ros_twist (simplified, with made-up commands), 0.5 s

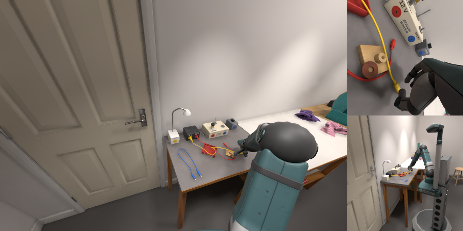R 527 -343 24, -4 -40 -91, 99 -14 2, 9, tips 18 30 107, 18 65 108, 7 43 75. Base. Camera 28 168 664, 84 -5 -54, -6 -100 0

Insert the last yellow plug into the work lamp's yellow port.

twist: {linear: {x: 0.004, y: -0.001, z: -0.046}, angular: {x: -0.01, y: 0.00, z: 0.01}}
gripper: {position: 0.009}
thumb: {thumb_x: 0.000, thumb_y: 0.000, thumb_z: 0.000}
index: {index_x: 0.000, index_y: 0.000, index_z: 0.000}
middle: {middle_x: 0.000, middle_y: 0.000, middle_z: 0.000}
cmd_vel: {linear: {x: 0.000, y: 0.000}, angular: {z: 0.000}}
